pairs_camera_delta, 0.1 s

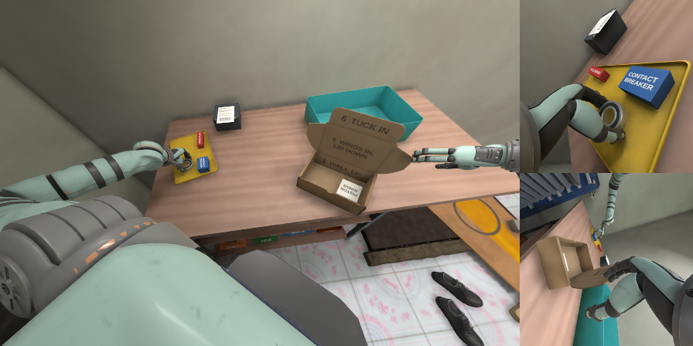R 442 -28 453, -14 7 99, -96 -27 -12, 60, tips 13 3 104, 18 75 106, 4 76 105. L -303 -34 714, 6 55 83, -5 84 -55, 50, tips 14 -10 105, 18 -73 107, 3 -71 105. Base. Head 33 50. Camera 1365, -6 -57 -82

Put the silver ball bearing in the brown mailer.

R: position x=+0 y=+0 z=+0 grip=+1 thumb thumb_x=+0 thumb_y=+0 thumb_z=+0 index index_x=+0 index_y=+1 index_z=+0 middle middle_x=+0 middle_y=+0 middle_z=+0 | L: position x=+0 y=-3 z=-5 grip=-15 thumb thumb_x=-1 thumb_y=-15 thumb_z=-2 index index_x=+0 index_y=+3 index_z=+0 middle middle_x=+1 middle_y=+14 middle_z=-3 | base forward=+0 left=+0 turn_left=+0.0 | head pan=-0.1 tilt=+0.0
